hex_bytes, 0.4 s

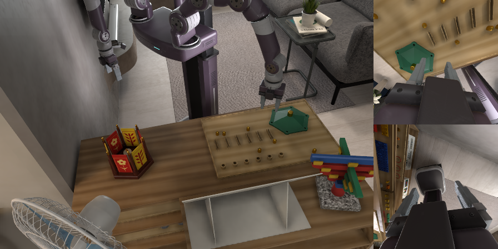R -465 826 1260, 0 100 0, -63 -1 77, 94. L 276 849 943, 1 100 4, -90 -1 44, 50. Base. Camera 996, -7 70 71, 100 10 0

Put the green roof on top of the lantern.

8008008008008008000004C651598D7EA85450D789800800800
